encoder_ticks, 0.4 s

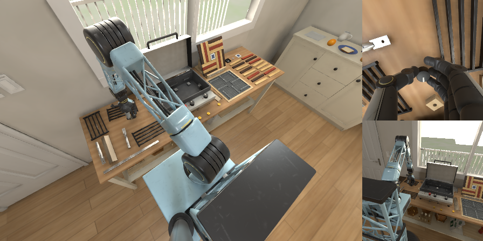R joints -10 53 -1 99 3 27 36, 730 113 53, 1 1 -100, 88 -48 0, 22, tips 0 -21 175, 30 11 175, 0 24 178, -30 22 178. Torso joints 598. Base. Camera -5 162 955, 42 -32 -85, -60 -80 0
1932,2657,2034,3176,2085,2354,2453,22,0,-21,175,30,11,175,0,24,178,-30,22,178,598,0,0,2048

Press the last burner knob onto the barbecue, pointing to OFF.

1930,2619,2032,3185,2085,2385,2453,7,0,-4,167,30,11,174,0,9,174,-30,9,174,598,0,0,2048
